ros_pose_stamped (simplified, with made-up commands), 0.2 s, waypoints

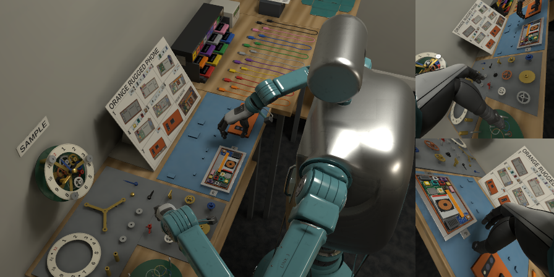R 397 -198 52, 1 0 -100, 94 33 1, 47, tips 15 17 125, 21 81 125, 4 77 125. L 422 302 150, 0 0 -100, -77 64 0, 96, tips 15 12 123, 21 -106 124, 4 -106 125. Base. Camera 88 891 1253, 24 -64 -73, -94 -34 -1
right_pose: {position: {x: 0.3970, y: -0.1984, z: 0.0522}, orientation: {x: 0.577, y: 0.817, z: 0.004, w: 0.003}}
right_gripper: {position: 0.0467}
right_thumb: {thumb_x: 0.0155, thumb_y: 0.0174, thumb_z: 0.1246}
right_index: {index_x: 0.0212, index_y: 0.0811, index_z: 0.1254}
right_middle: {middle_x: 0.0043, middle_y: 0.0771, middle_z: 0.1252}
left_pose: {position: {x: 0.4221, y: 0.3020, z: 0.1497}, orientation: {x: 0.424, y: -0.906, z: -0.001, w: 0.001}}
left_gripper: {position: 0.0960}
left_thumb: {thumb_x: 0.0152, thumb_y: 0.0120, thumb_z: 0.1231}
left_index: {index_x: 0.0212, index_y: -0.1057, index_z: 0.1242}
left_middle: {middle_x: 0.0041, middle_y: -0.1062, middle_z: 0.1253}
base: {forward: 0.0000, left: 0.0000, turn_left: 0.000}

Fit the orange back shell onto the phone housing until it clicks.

right_pose: {position: {x: 0.3968, y: -0.2524, z: 0.0523}, orientation: {x: 0.624, y: 0.781, z: 0.004, w: 0.003}}
right_gripper: {position: 0.0420}
right_thumb: {thumb_x: 0.0155, thumb_y: 0.0189, thumb_z: 0.1246}
right_index: {index_x: 0.0213, index_y: 0.0765, index_z: 0.1255}
right_middle: {middle_x: 0.0043, middle_y: 0.0738, middle_z: 0.1252}
left_pose: {position: {x: 0.4221, y: 0.3020, z: 0.1495}, orientation: {x: 0.424, y: -0.906, z: -0.001, w: 0.001}}
base: {forward: -0.0001, left: 0.0000, turn_left: 0.000}
